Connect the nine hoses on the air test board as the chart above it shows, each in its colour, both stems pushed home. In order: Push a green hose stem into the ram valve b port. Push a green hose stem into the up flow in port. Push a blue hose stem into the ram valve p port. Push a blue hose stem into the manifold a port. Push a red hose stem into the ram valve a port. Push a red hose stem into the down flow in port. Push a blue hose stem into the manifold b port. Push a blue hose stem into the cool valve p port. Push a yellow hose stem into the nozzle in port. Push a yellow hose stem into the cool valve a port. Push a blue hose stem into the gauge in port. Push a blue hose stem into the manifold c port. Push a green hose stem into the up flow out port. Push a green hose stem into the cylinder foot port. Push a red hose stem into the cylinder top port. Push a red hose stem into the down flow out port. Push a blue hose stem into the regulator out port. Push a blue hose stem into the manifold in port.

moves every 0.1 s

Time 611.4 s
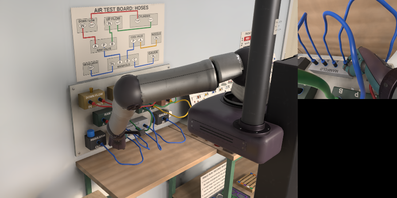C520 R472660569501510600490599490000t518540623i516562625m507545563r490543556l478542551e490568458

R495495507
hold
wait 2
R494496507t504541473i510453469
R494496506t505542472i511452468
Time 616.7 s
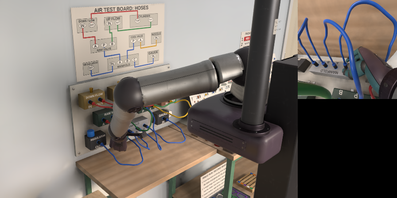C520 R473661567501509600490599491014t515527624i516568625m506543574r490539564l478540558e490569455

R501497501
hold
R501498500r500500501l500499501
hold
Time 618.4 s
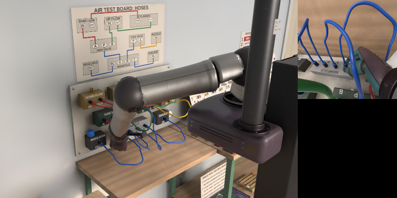C520 R473660567501509600490599491003t515536625i515564625m506543574r490540566l479539560e490569455

Rt500502500i500499500
Rt501516494i502484495m500500498r500501498l500501499
Rt503528487i505472488m500500497r500500497l501500497
Rt503523490i504477491m500500497l501501497
Rt503523490i504476491m500500497r500500497
Rt503524490i504476490m500500497r500500497l501500498
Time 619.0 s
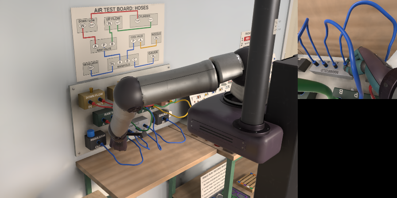C520 R473660567501509600490599491000t515538624i515562625m506544571r490540563l479540557e490569455

Rt503525489i505475489m500500497r500500497l500500498
Rm500500497r500500497l500500498
Rt504529486i504471486m500500497r500500497l500500498
Rt505530485i506471486m500500497l500501498
Rt505531485i506470486m500500497r500501498l500501498
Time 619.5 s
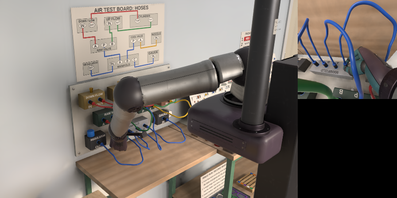C520 R473661567501509600490599491000t515538624i515561625m506544566r490540559l479540553e490569455

Rt505532484i506469485m500500497l500501498
Rt505532483i507468484m500501498r500501498
R501499501t505533483m500501498r499501499l500501499
R500499501t505534482i507467483r499501499
R499498502i507466482r499501499
R498498502t506537478i508463479r500502499
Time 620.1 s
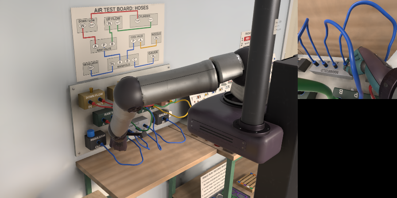C520 R473660567501509600490599491000t515539624i515561625m506545563r490542556l478542551e490569455

R497498503
R497497504
R496497505t505537479
R496497506
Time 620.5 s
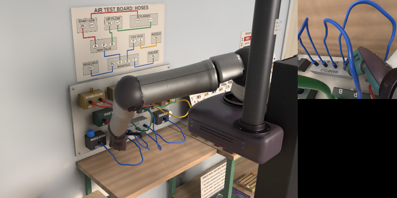C520 R473660567501510600490599490000t516539624i516561625m506545562r490543556l478542551e490568456

R496497506
R496497506
hold
hold
hold
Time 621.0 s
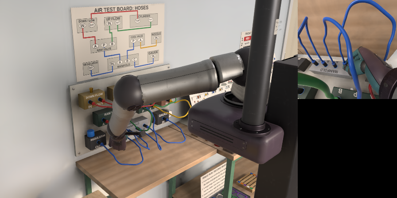C520 R472660567501510600490599490000t518540624i516561625m506545562r490543556l478542551e490568457

Rt503539476i509460475
R497497506t503540475i509459474
R496497507
R495496508
R494496509
R494496509t502538477
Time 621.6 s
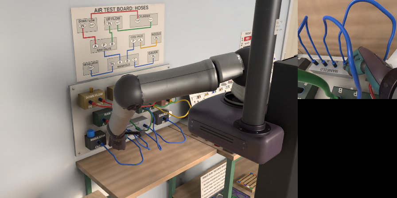C520 R472660568502510599490599490000t518541623i516562625m506545562r490543556l478542551e490568457

Rt504539475i509458475
hold
R495497508
hold
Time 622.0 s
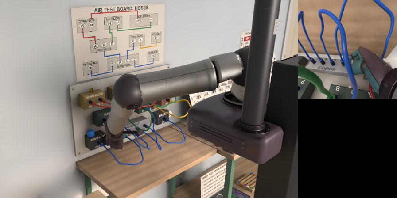C520 R469659568500510600490599490000t517553618i516559624m506545562r490543556l478542551e490567458

Rt503522485i507465480
Rt503518489i506469484m500500501
Rt498490507i499506502m500499512r500497510l501497508
hold
Rt500495502i501497499
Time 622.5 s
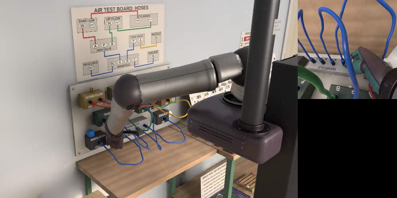C520 R469659569500509600489599491000t514547623i515562625m507543571r490540563l479539557e490568458

Rm500500501r500500501l500500501
Rt502504498i501490498l500501499
R504499502t501502500i500496500m500500499l500500499
R504499501t500500501i500501500m500500501r500500501l500500501e501502498
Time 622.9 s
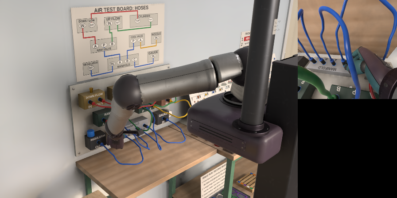C520 R469659569500509600490599491000t514544623i515563626m507543573r490540564l479539558e490568458

R503499499t500498501i500504500r500500501
R502499498t500496501i500505500
R500499496t500496500i500504500
R499499495t500497500
